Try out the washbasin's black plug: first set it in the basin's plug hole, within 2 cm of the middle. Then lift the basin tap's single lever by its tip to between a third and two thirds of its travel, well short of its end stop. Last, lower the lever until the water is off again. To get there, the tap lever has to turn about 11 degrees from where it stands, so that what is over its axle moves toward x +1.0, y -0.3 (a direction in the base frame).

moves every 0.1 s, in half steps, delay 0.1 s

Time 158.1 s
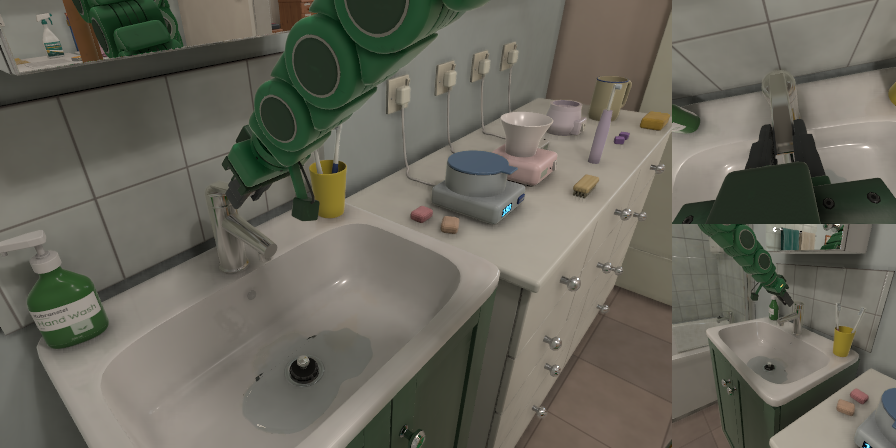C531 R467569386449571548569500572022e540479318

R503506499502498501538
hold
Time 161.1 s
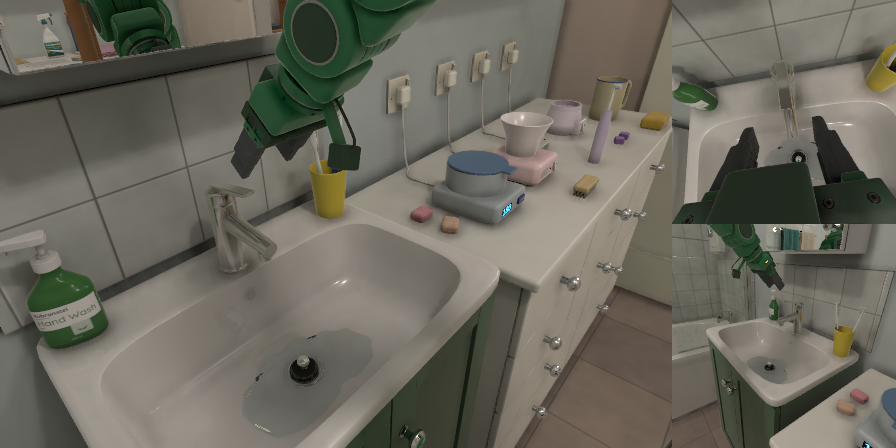C531 R479550374451574546569500573060e556465305

done
